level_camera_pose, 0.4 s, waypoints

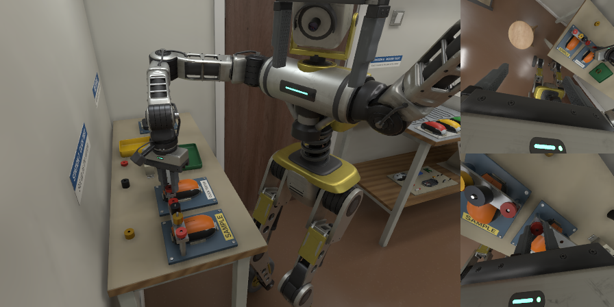R -162 466 606, 1 100 -1, -93 1 35, 23. L 111 81 364, 0 100 0, -63 0 78, 110. Base. Camera 555, 1 51 86, 100 -1 0
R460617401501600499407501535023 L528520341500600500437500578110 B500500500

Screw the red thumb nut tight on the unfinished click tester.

R460617401500600500457500590010
